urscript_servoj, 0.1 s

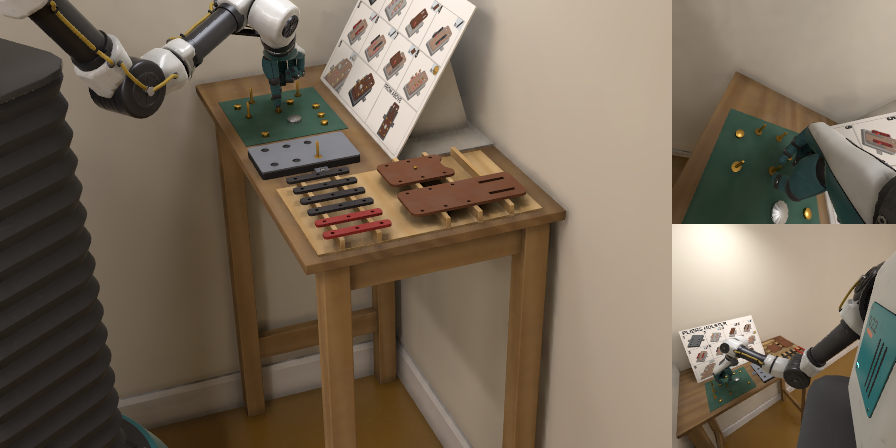R joints 29 3 77 24 -76 -36, 581 -190 29, 0 0 -100, 81 58 0, 6, tips 15 32 124, 15 62 126, 6 44 74, -10 41 66, -21 39 59. Torso joints 438. Base. Camera -893 -1463 851, 69 53 -50, 60 -80 -4
servoj([0.5136, 0.0490, 1.3423, 0.4157, -1.3260, -0.6240])
rq_move(238)
set_thumb([0.015, 0.032, 0.124])
set_index([0.015, 0.062, 0.126])
set_middle([0.006, 0.044, 0.074])
set_ring([-0.010, 0.041, 0.066])
set_little([-0.021, 0.039, 0.059])
set_torso([0.438])
set_base([0.000, 0.000, 0.0000])

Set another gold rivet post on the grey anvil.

servoj([0.5124, 0.0484, 1.3384, 0.4152, -1.3198, -0.6267])
set_thumb([0.015, 0.031, 0.125])
set_index([0.015, 0.063, 0.126])
set_little([-0.022, 0.039, 0.059])
